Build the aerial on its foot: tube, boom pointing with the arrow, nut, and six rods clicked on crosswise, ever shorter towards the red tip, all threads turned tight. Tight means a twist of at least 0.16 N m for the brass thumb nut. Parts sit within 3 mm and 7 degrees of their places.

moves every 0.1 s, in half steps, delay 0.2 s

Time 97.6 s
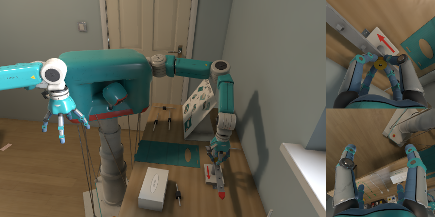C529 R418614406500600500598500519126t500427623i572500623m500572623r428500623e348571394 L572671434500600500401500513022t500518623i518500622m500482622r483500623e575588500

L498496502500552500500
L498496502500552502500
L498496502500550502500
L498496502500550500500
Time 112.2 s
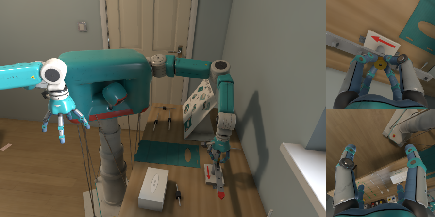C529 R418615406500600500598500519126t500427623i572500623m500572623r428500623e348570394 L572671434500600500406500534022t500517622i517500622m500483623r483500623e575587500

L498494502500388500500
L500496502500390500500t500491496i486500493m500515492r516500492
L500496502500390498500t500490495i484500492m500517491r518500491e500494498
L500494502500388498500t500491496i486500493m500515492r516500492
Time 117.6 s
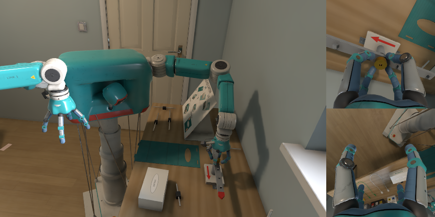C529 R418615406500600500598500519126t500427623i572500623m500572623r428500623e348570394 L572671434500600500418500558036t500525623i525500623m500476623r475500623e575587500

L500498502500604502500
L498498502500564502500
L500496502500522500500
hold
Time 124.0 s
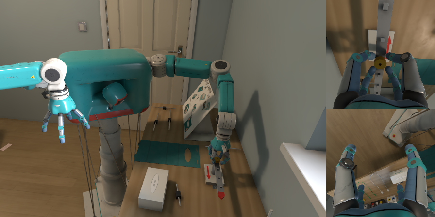C529 R418614406500600500598500519126t500427623i572500623m500572623r428500623e348570394 L572670434500600500421500439037t500525623i525500623m500475623r475500623e575587500

L500498502500610502500
L500498502500610502500
L498496502500610500500e500498498
L500496502500610500500
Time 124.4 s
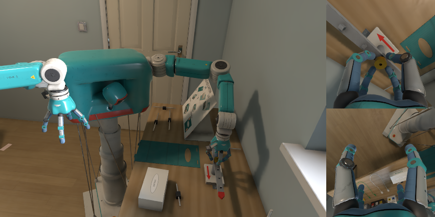C529 R418615406500600500598500519126t500427623i572500623m500572623r428500623e348570394 L572670434500600500402500518037t500525623i525500623m500475623r475500623e575588500

L500496500500612502500
L500498502500612502500
L500498502498602500500
L500498502498564500500
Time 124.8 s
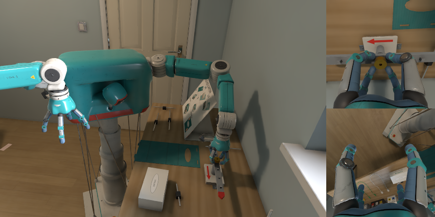C529 R418614406500600500598500519126t500427623i572500623m500572623r428500623e348570394 L572670434500600500448500586037t500525623i525500623m500475623r475500623e575588500

L500496502500522500500
hold
hold
L498498500500494500500t500496500i496500500m500503500r505500500
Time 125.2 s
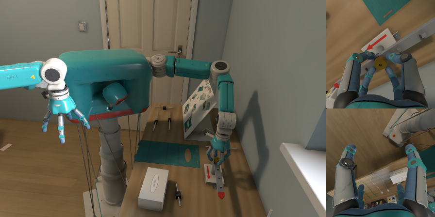C529 R418614406500600500598500519126t500427623i572500623m500572623r428500623e348570394 L572670434500600500495500600037t500525623i525500623m500475623r475500623e575589501

L498498500500488500500i495500500m500504500r506500499
L500498502500484500500t500496500i495500500m500504500r506500499
L500496502500480500500t500496500i495500500m500504500r506500500e500494500
L500496502500458500500t500496500i495500500m500504500
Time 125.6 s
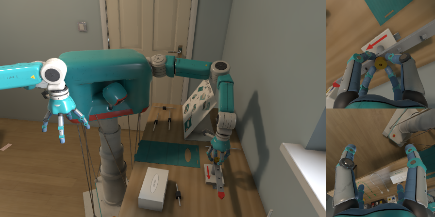C529 R418614406500600500598500519126t500427623i572500623m500572623r428500623e348570394 L572670434500600500491500600032t500522623i522500623m500477623r478500623e575589500

L500498502500430500500t500496500i495500500m500504500r502500500
L500498502500408498500t500495500i499500499m500504500r500500499
L500498502500396498500t500498499i495500498m500503499r506500498
L500498502500390500500t500493496i487500494m500511495r514500494e500494498
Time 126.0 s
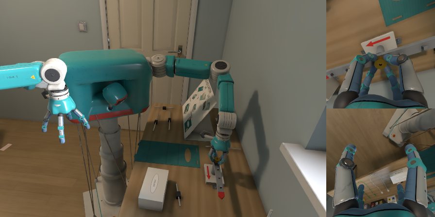C529 R418614406500600500598500519126t500427623i572500623m500572623r428500623e348570394 L572670434500600500459500591024t500518623i518500624m500481623r481500624e575588500

L500498502500390500500t500489493i481500490m500518490r520500490
L500498500500390500500t500488494i480500490m500518490r520500490
L500496502500388498500i480500489m500518490
L500496502500388498500r520500489
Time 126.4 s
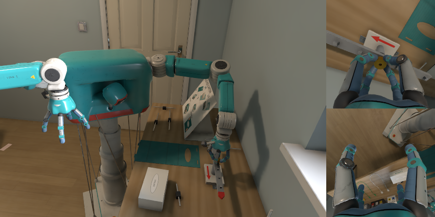C529 R418614406500600500598500519126t500427623i572500623m500572623r428500623e348570394 L572670434500600500406500533021t500517622i517500623m500482623r483500623e575587500

L500496502500390500500t500488494i479500489m500519490r521500489e500496498
L500496502500390500500t500487493i478500488r521500488
L500496502500390498500
L500496502500388498500
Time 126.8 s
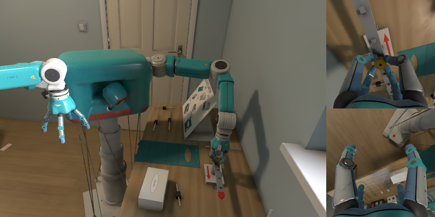C529 R418614406500600500598500519126t500427623i572500623m500572623r428500623e348570394 L572670434500600500412500452021t500517622i517500623m500482622r483500623e575587500

Re500502500 L500496502500388500500e498492498
L500496502500390500500
L499496504500390498500
L499496504500388498500
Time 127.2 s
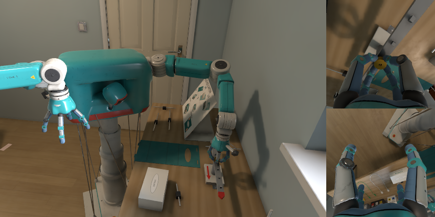C529 R418615406500600500598500519126t500427623i572500623m500572623r428500623e348570394 L572670434500600500477500403021t500516622i517500623m500482622r483500623e575586499

L499496504500390500500
L499496504500390500500
L497496504502388500500e498494498
L497496504502388500500
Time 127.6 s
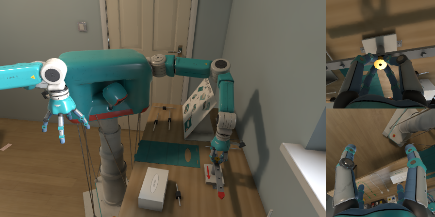C529 R418614406500600500598500519126t500427623i572500623m500572623r428500623e348570394 L572670434500600500557500418021t500516622i517500623m500483622r483500623e575586499

L497496504500390498500
L497496504500390498500
L498496502500390500500
L498496502500388500500e498494498
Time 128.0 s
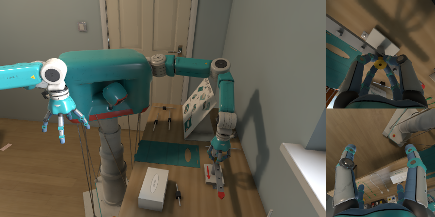C529 R418615406500600500598500519126t500427623i572500623m500572623r428500623e348570394 L572670434500600500599500489021t500516622i517500623m500482622r483500623e575585499

L498496502500390500500
L498496502500390500500
L498496502500398500500
L498496502500436500500
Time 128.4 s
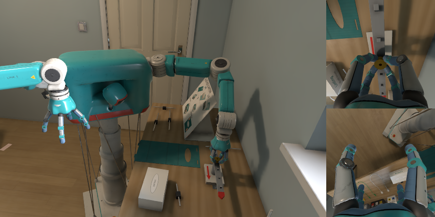C529 R418615406500600500598500519126t500427623i572500623m500572623r428500623e348571394 L572670434500600500575500566021t500516622i517500623m500482622r483500623e575584499

Lm500520489
L498496502500496500500
hold
hold
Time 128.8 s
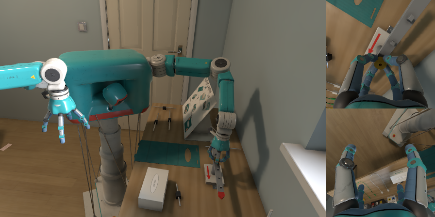C529 R418614406500600500598500519126t500427623i572500623m500572623r428500623e348570394 L572670434500600500535500594021t500516622i517500623m500482622r483500623e575584499

L498496502500508500500t500490495i484500492m500515492r516500492
L498496502500520500500t500497499i494500498m500505498r506500498
L498496502500548502500t500501500i501500500m500499500r499500500e499496496
L498496502500580502500t500502500i502500500m500498500r498500500
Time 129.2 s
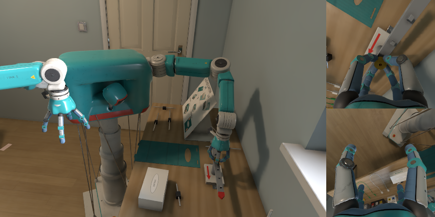C529 R418614406500600500598500519126t500427623i572500623m500572623r428500623e348571394 L572670434500600500536500593021t500516622i517500623m500482622r483500623e575584499

L498496502500600500500t500503500i503500500m500497500r497500500
L500498502500608500500t500504500i504500500m500496500r497500500
L500498502500610500500t500505500i505500500m500495500r495500499
L500496500500612500500t500504500m500497500
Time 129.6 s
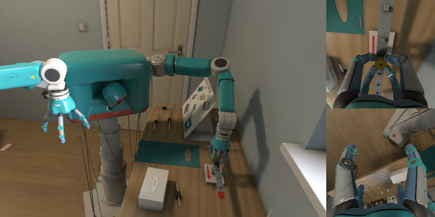C529 R418615406500600500598500519126t500427623i572500623m500572623r428500623e348570394 L572670434500600500579500562026t500520623i519500623m500480623r480500624e574584498

L500496500500612502500i503500500
L500498502500612502500r499500500
L500498502498610500500m500499500e500500500
L500496502498610500500
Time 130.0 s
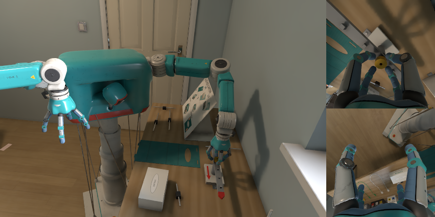C529 R418615406500600500598500519126t500427623i572500623m500572623r428500623e348570394 L572670434500600500598500482035t500524623i524500623m500476623r475500623e575585499

L500496502500610502500
L500498502500612502500
L500498500500612500500
L500496502500612500500e498498498
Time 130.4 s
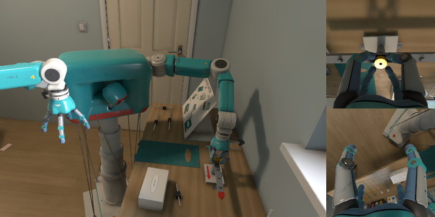C529 R418614406500600500598500519126t500427623i572500623m500572623r428500623e348570394 L572670434500600500553500415036t500525623i524500623m500475623r475500623e575586499

L500498502500610500500
L500498502498610502500
L498498502500612502500
L500496502500612500500
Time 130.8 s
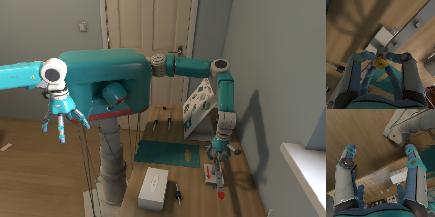C529 R418614406500600500598500519126t500427623i572500623m500572623r428500623e348570394 L572670434500600501472501404036t500525623i525500623m500475623r475500623e575586499

L500496500498612500500
L500496500498610502500e502500500
L500498502500610502500
L500498502500612500500
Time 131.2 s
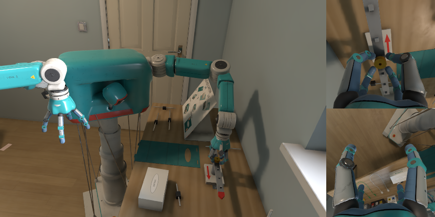C529 R418615406500600500598500519126t500427623i572500623m500572623r428500623e348570394 L572670434500600500409500458036t500525623i525500623m500475623r475500623e575587500

L500498502500610500500
L500498502500610500500
L500496500500612500500e500496498
L498496500500612500500
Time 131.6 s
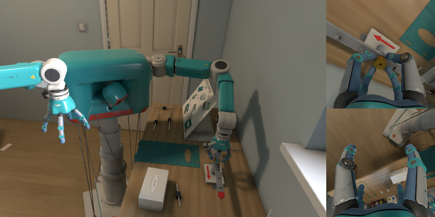C529 R418614406500600500598500519126t500427623i572500623m500572623r428500623e348570394 L572670434500600500408500540036t500525623i525500623m500475623r475500623e575588500

L498496500500610502500
L500498502500604502500
L500498502500564500500
L500498502500522500500
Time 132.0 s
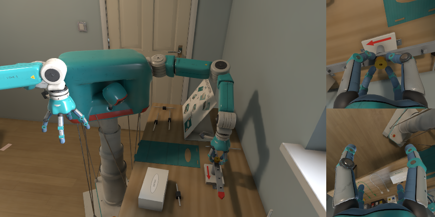C529 R418615406500600500598500519126t500427623i572500623m500572623r428500623e348570394 L572670434500600500468500595036t500525623i525500623m500475623r475500623e575588500

hold
hold
L500496502500492500500t500496500i495500500m500503500r504500500
L500496502500486500500m500504500r505500500
